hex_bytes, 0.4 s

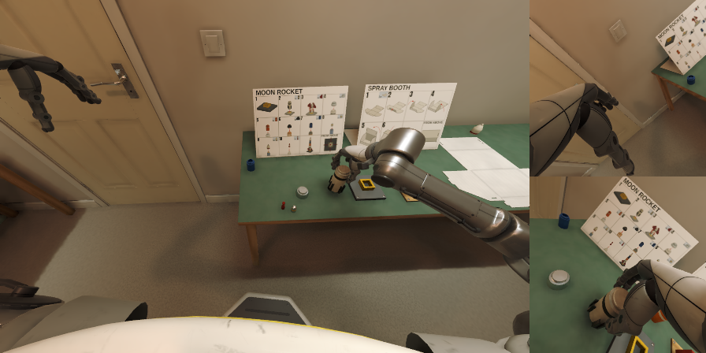R 285 486 434, 0 100 0, -30 0 95, 58, tips 13 14 134, 25 88 135, 6 88 135, -11 44 72. L -441 210 379, 0 100 0, -9 0 -100, 104, tips 9 10 133, 25 -112 135, 7 -113 135, -11 -113 131. Base. Camera 592, 0 76 65, 100 0 0

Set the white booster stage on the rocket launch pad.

80080080080080080091C80C83D8008007A680080C7A7801800800800800800800800800800000800800800800800800800800800800800800800800800
